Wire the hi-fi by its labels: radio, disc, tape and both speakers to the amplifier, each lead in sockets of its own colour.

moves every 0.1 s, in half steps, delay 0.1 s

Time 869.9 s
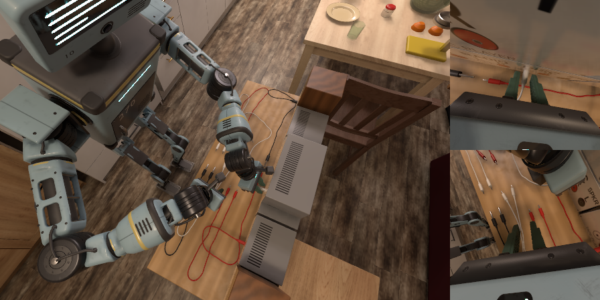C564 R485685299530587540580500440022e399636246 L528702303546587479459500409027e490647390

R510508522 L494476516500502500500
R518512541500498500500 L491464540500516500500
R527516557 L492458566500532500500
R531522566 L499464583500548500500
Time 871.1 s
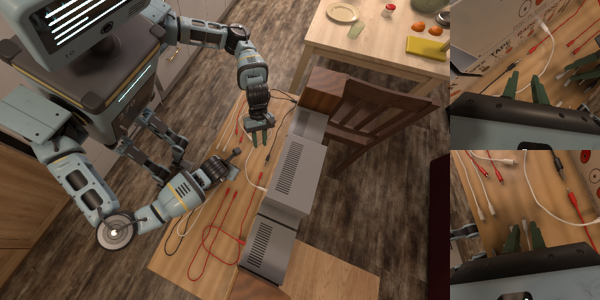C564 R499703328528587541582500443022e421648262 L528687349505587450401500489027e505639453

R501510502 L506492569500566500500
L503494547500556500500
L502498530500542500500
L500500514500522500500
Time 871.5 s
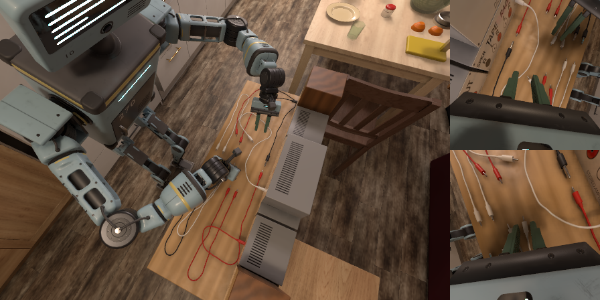C564 R499705328529587541582500443022e421648262 L529685363483586452406500533027e504639458

hold
hold
R500512500
R497524499
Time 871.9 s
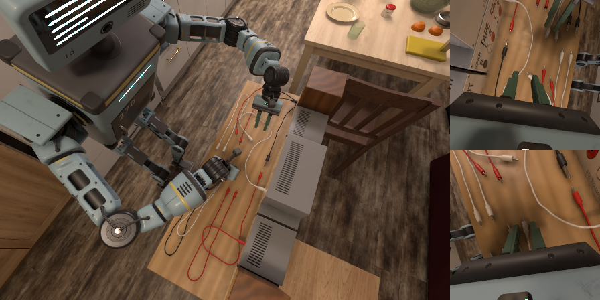C564 R499705328529587541582500443022e421649263 L529685364480586453408500539027e504639458

R496524501
R498518501
R500514500
R500510500500500500478
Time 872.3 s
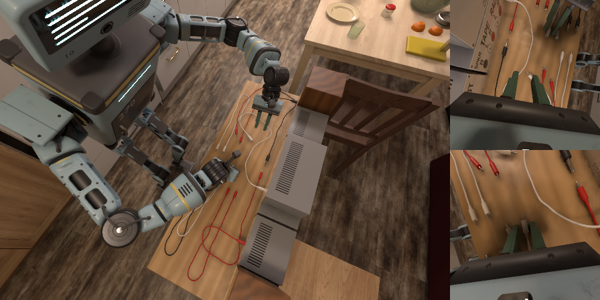C564 R499710329529587541582500443022e420651263 L529685364481586453408500538027e504639458

R502506499
R500504500
hold
R498502501 L501500497
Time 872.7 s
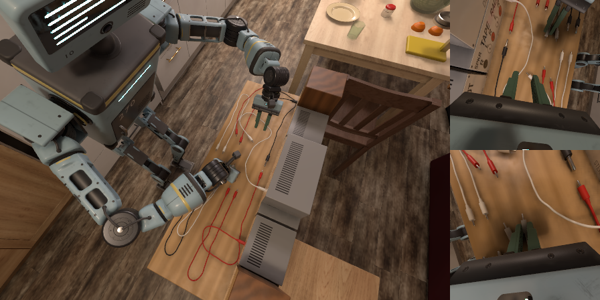C564 R499710328529586541582500443010e420651263 L529685364481586453408500538027e504639458

R498492501 L502502489498498497500
R502478499500502500500 L503508476494492495500
R518454490500514500500 L505518458490488492500
R529440482500526500500 L509526443488484489500e501514477
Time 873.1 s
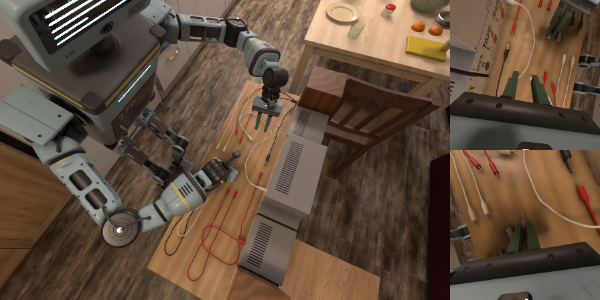C564 R500707328530587540581500441010e421649263 L530686360485585450406504535027e504641456

R535438466500536500500 L515536434485482486500
R534446447500546500500 L522542436485482486500
R523460428500552500500 L524548447487482485500
R507472415498554501500e472480470 L527546457488484486500
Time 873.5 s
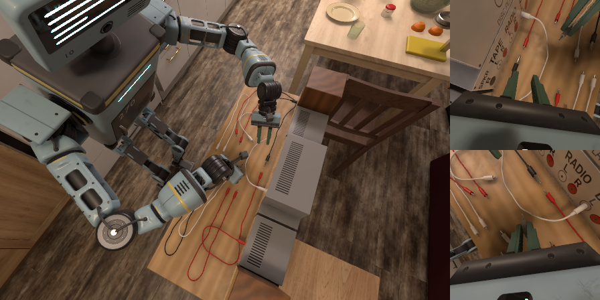C564 R507694319540586530560500420010e420644260 L533695346500580441404516522027e503646450

R494482407499556498500e465480466 L522540472492490491500
R486490405499556498500e458490468 L519530485495494493500
R479496403500556500500 L512518492
R476498402500556500500 L505508497
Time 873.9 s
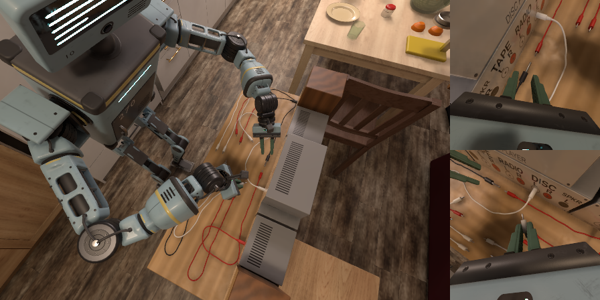C564 R505691299549586511522500402010e411641253 L538703341509577437404523514027e502650446

R475502403500556500500
R477506407500554500500
R480520412500552500500
R488534419498548501500e485508496
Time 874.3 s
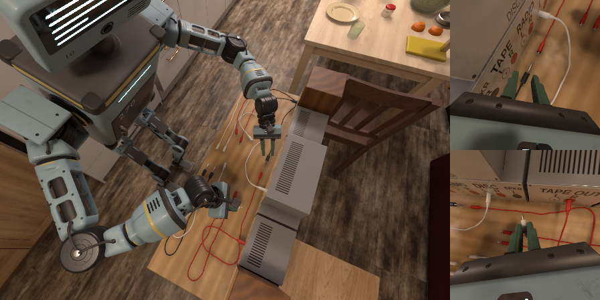C564 R500692278549586491480500402010e403642249 L538703341510577437404523514027e502650446

R504542439498534501500e503510505
R520544462500520500500e515514511
R524534479500510500500
R523516487
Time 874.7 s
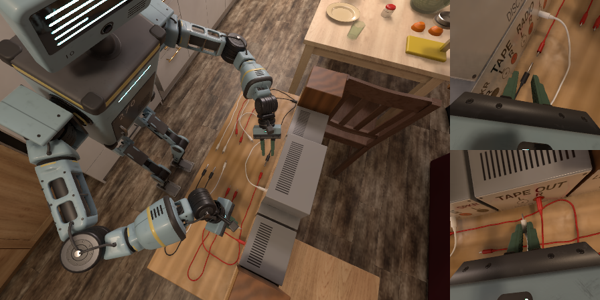C564 R501701266545587480459500409010e406645251 L538703341510577437404523514027e502650446

R516506491 L500500500
hold
R502500499
R502500499
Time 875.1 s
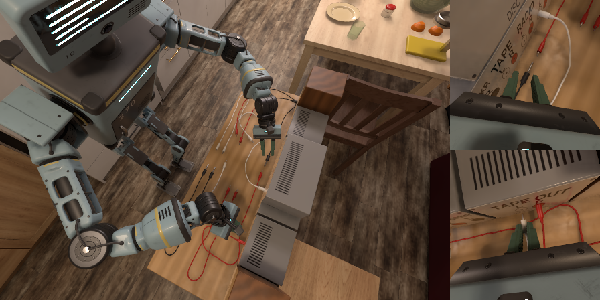C564 R504702264545587479458500409010e407645252 L538703341510577437404523514027e502650446

R502500499500502500500
hold
hold
hold
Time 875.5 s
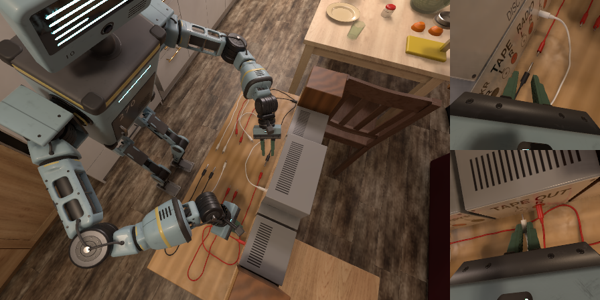C564 R504702264545587479458500409010e407646252 L538703341510577437404523514027e502650446

R504500499
R509502496
R513500494
R515500494
R519500492
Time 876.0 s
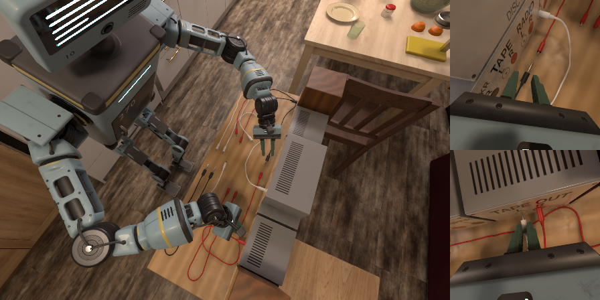C564 R506703263545587479458500409010e409646253 L538703341510577437404523514027e502651446

R520500491
R524498489
R525498487
R522500490
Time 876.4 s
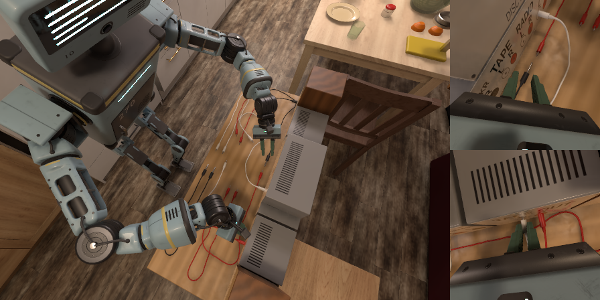C564 R509703262544587479458500409010e412646255 L538703341510577437404523514027e502651446

hold
R516498491
hold
R514498493 L504504499
R507498495498500494500 L507514500
R500498500 L509526499
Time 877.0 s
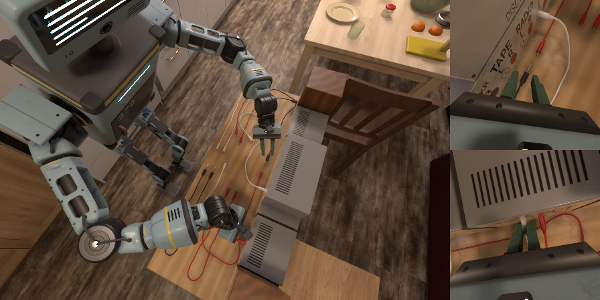C564 R510703262543588479458500409010e412646255 L538703341510577437404523514027e502651445

R498498501 L506526498
L500520500
L499514503
L498510501500500500491
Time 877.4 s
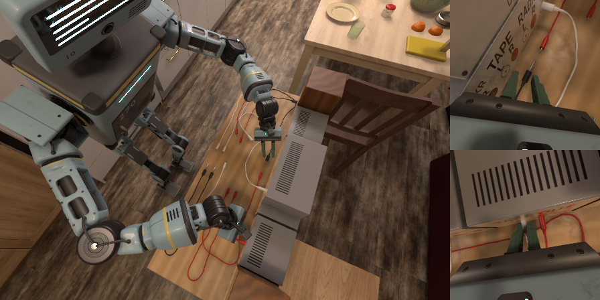C564 R510703262545587479458500409010e411646254 L539708341509577437404523514027e502653444

L494506502503506505500
L487506506510512510500
L486504507513516513500
L481504508514518513500
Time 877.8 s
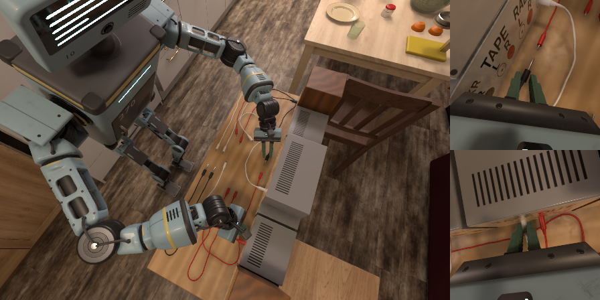C564 R510703262545587479458500409010e411646254 L538709341502580440404518520018e502652442

L481504508514518513500
L483504507514518513500
L483506507514518513500
R498498501500500500512 L483506507512516511482
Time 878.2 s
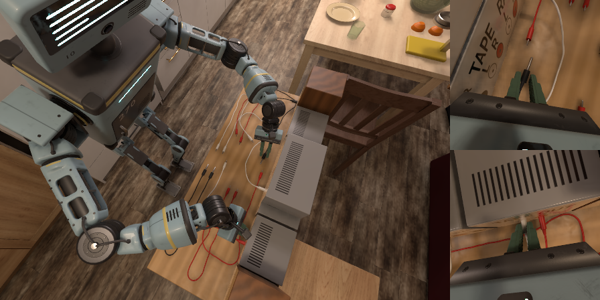C564 R510703262545587479458500409010e411646254 L534710343486585449406506535018e503651436

L486506505509510506500
L494506502504504502500
hold
R500500500 L498504501
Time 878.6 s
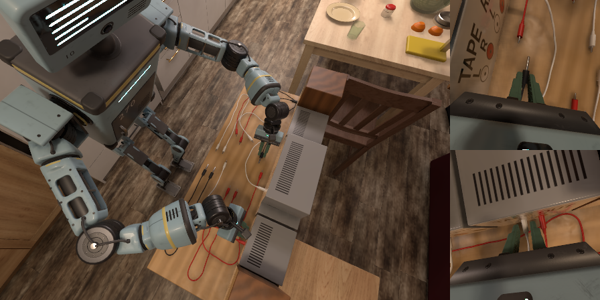C564 R509702262545587479458500409022e411646254 L532710344480586454409500541013e503650434

R497490502 L498496501e502490503
R492478510500498500500 L497486502502498499500
R493466529497490499503 L497470502500486500500
R496462551494478499500 L495462503500472500500
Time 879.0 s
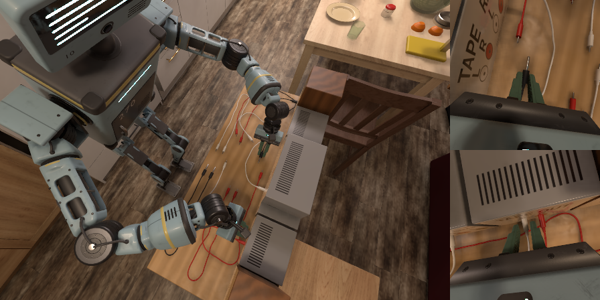C564 R508699264546586479459500409022e410644253 L532708344481587454408500539013e504648436

R503464568494466499500e508482497 L499458506500458500500
R511472580492456498500e514484503 L499460506498448501500
R517482585491450497500e521492510 L498460508498440501500
R522488589489448495500e523496513 L499460513498436501500
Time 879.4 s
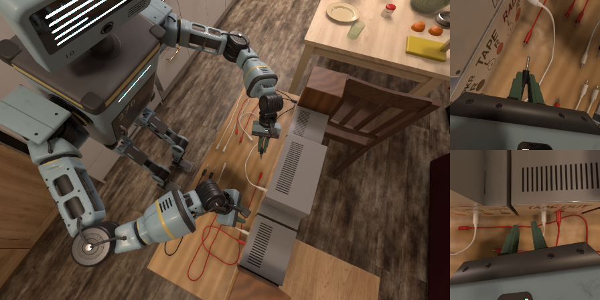C564 R510692279552585488486495401025e413641254 L531699345497587450400500506013e505644445

R524494591491446494500 L499464520500434500500
R525498589493446493500 L501470526500434500500
R528504587493446493500 L505480533498434501500
R530508586493444493500 L509494538498434501500
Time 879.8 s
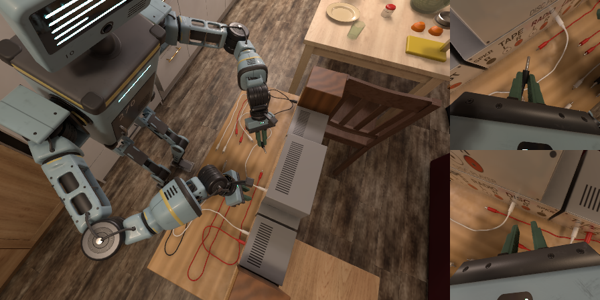C564 R515691299557582504525487404025e419642258 L531692350521587455409501458013e505642451

R534516581494444492500e535502529 L509512535501434502500
R538526573496446491500e537504533 L511524526501434502500
R540534555498448489500e533510533 L513532515500442500500
R538540537498454489500 L513538505500450500500
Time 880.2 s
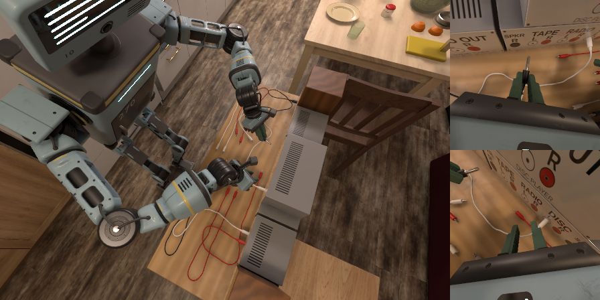C564 R523696316556579525561481423025e427643265 L533695357540587470439500420013e504646449

R529534521498468494500 L519534496500466500500
R518528509499482496500 L522528492500484500500
R511516502501492497500 L523518491500494500500
R504508499500496500500 L520510491e503498486
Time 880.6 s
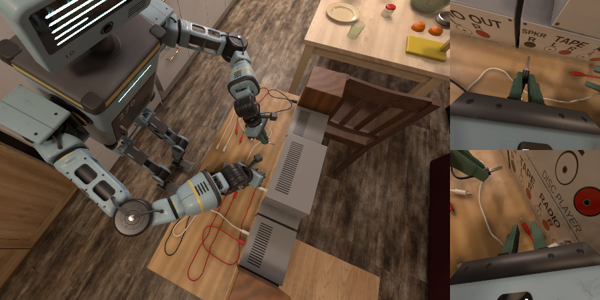C564 R529703319554576535574477437025e430647270 L538702356545587479458501409013e503650444

L514504493e503494491
L508502497
R500500500
R500502500 L502500499500498500500
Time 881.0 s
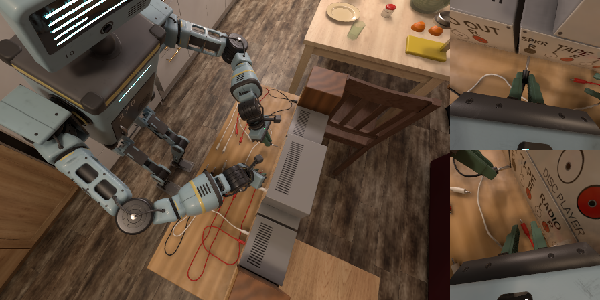C564 R529703319553577536575477438025e430647270 L541703355545587479458501409013e503649442

hold
hold
hold
L503500498
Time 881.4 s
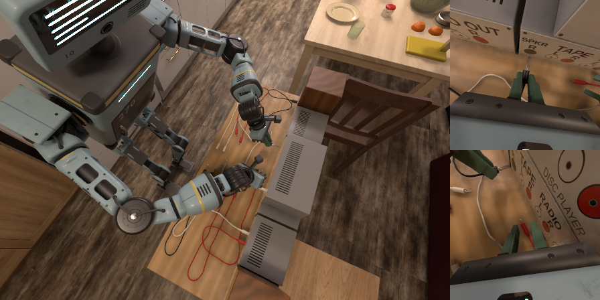C564 R529703319553577536575477438025e430647271 L541703355546587480459501409013e503649442

L511500495
L515500494497500499500
L517500493
L517500493500500500500
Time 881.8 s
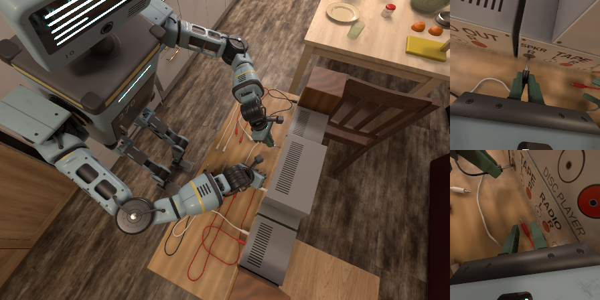C564 R529703319553577536575477438025e430647271 L544703354546586479459499409013e503649441

L517500493
L517500493
L519500492
L522500490
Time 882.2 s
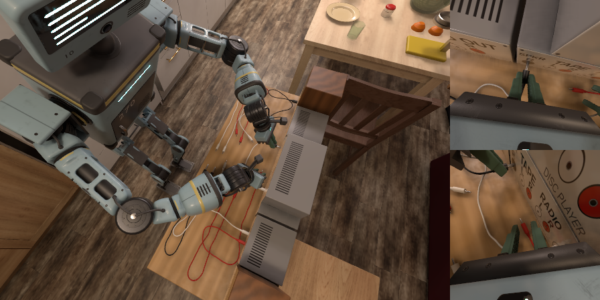C564 R529703319554577536575477438025e430647271 L547703352545587479459500409013e504649438

L522500490
L526500489
L528500488
hold
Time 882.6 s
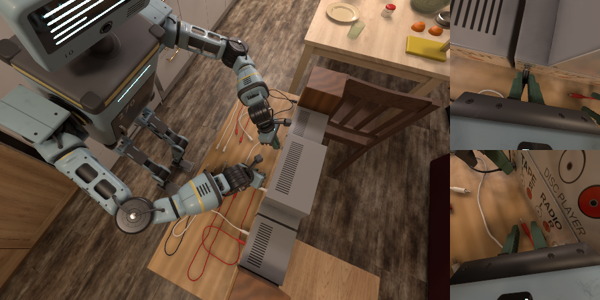C564 R529703319554577536575476438025e430647271 L550703351545587480459500409013e504648435

L515500494
hold
hold
R502514496501498502500 L508500497
R503524493501496504500 L500500500
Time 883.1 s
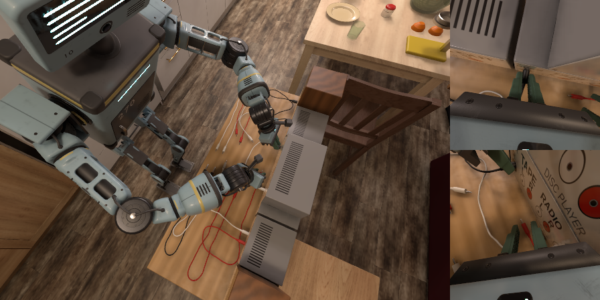C564 R529704319553577536575477438025e430647271 L550703351545587480459500409013e504648435

R502526496 L498500501
R500520500
R500514500
R500508500500500500491
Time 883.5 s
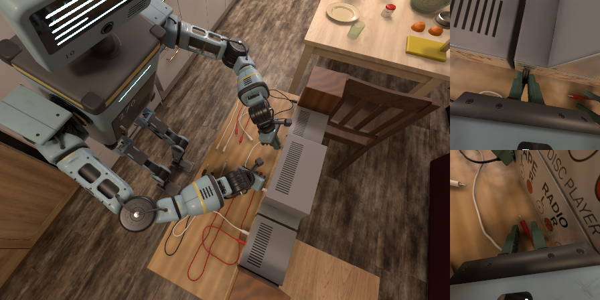C564 R529708318551578537576478439025e431649272 L550703351545587479459500409013e504649436

R491506504501492509500
R481504508502482518500
R478502510501478523500
R479502512501478523500
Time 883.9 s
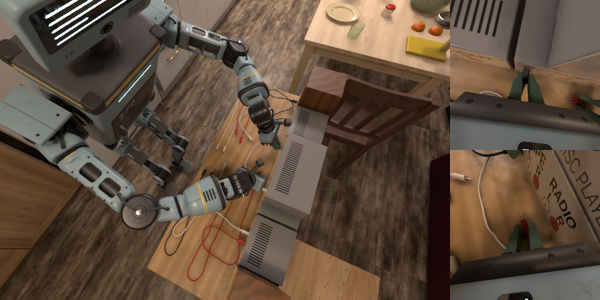C564 R526710320538582542584488447016e433649275 L550703351545587479459500409013e504649436

R479504512500478522500
R478504510499478520484 L498500501500500500512
R486502507499486513500
R495500503499496506500
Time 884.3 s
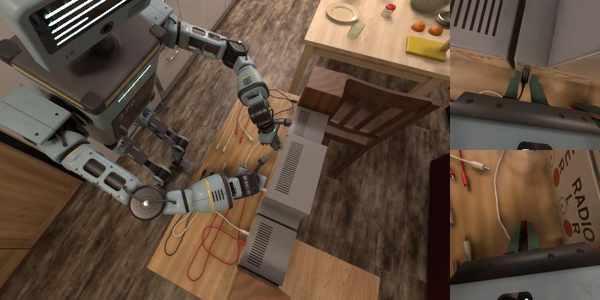C564 R522710322521586546592499460010e438647281 L550703351545587479459500409025e504649436

hold
L500498500500500500497
R499490498 L493488505
R497480499500502500500 L485476510500502500500e505484518
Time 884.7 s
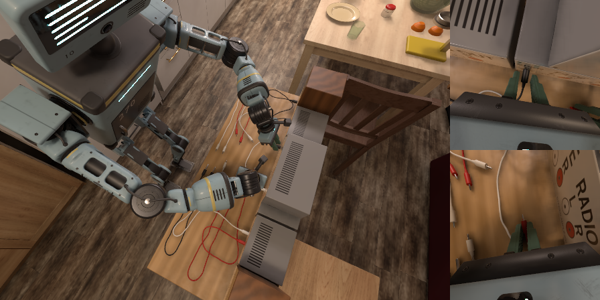C564 R522710322520587546592500460010e438647280 L549702351545587479459500409022e504648437

R498468501500514500500e492478474 L474466518500514500500
R499460506500528500500 L465462527500528500500
R498456508498544501500 L461466534500546500500
R501454509497554499500 L459470536500556500500
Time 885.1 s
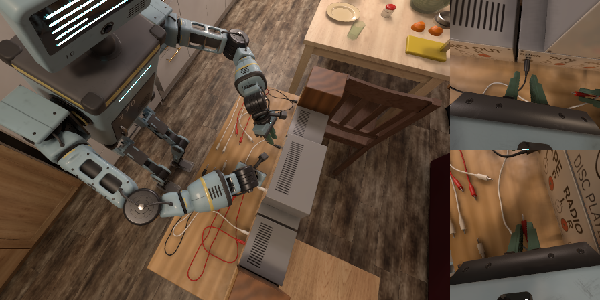C564 R522701323529587541582500442010e435642274 L542694357540587470441500419022e504644449

R504458512499560498500 L457476537500560500500
R506462515500562500500 L457480537500560500500
R511468524500564500500 L457482539500560500500e487470565
R515474529500566500500 L456482542500562500500
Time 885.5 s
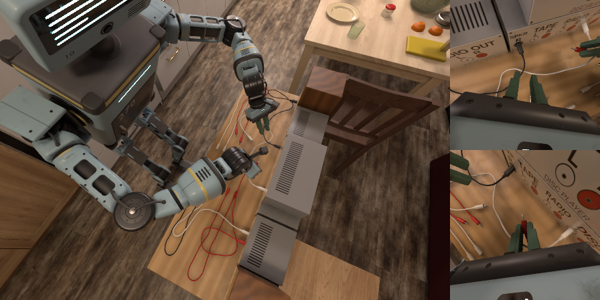C564 R523693327544587524548499412010e436636272 L532690365523586455411500454022e502639465

R517484535500566500500 L456484545500562500500
R519496535500566500500 L456488545500562500500
R521506534500568500500e539504568 L455488543502564499500
R520516530500566500500e538506573 L456490542502562499500
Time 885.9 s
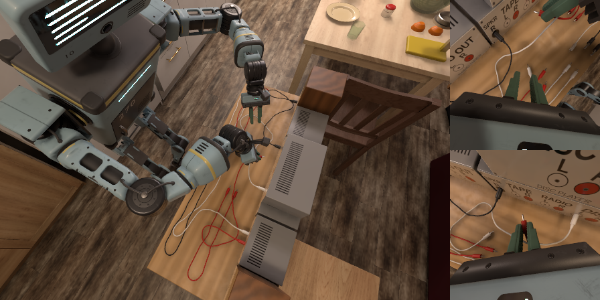C564 R527692334550587500501500400010e443635283 L523686375501586450400500499022e498635476

R518528519500562500500e530514572 L467492533500552500500
R515536507502554499500e523522565 L479496522500540500500
R518536498499538498500 L490496510500522500500
R522534490500522500500 L497500502501508502500
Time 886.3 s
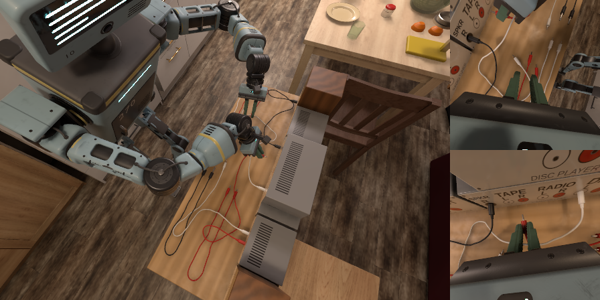C564 R531699336546587481463500407010e449639298 L517685380486586451404501529022e496634478

R524524489 L500500500
R522514490500502500500 L500500500
R515506494
R508502497
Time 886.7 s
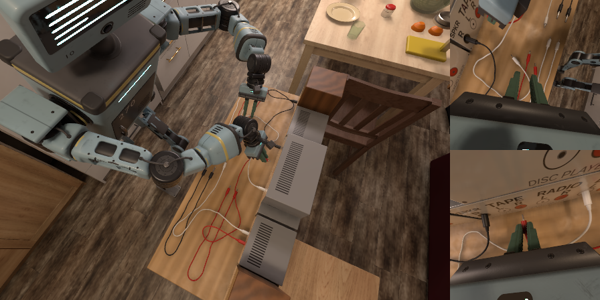C564 R536702334545587479459500409010e449641302 L517685380485586452404500529022e496634478

R504500499
hold
R500500500500502500500
hold
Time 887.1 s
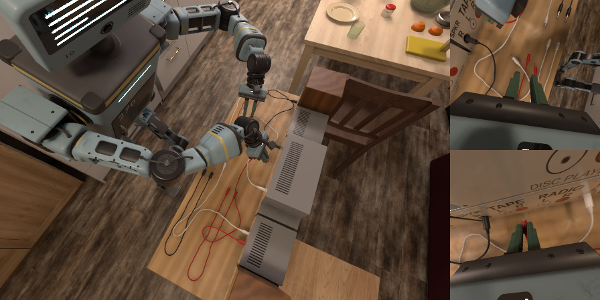C564 R537702334545587479458500409010e450641303 L517685380485586452404500529022e496634478

hold
hold
hold
R505502497
R510502493
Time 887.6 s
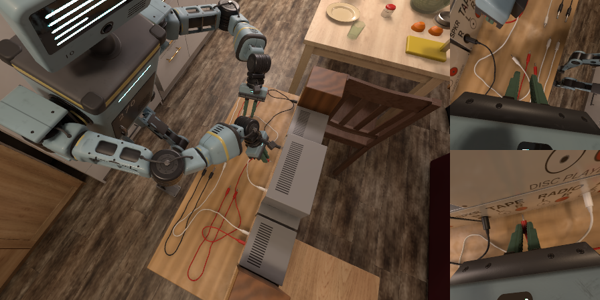C564 R537702334545587479458500409010e450641303 L517685380485586452404500529022e496634478

R514502493
R517502493502500499500
R517500493
R519500489
